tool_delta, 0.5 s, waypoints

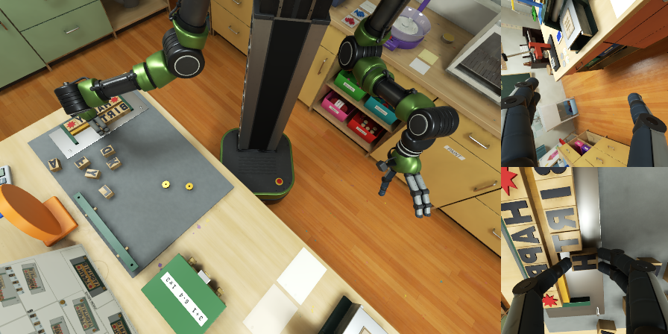R -492 830 519, 2 100 2, 69 0 -72, 35, tips 0 -26 145, 12 26 146, -12 26 146. L 494 618 193, 15 62 -77, -11 78 61, 126, tips 0 75 145, 12 -74 147, -12 -74 147. Base. Camera 869, 10 91 41, 99 -10 0

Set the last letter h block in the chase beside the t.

R503499505500500500485t500509498i500492498m500492498 L500500500500500500500i500500500m500500500 B500500500
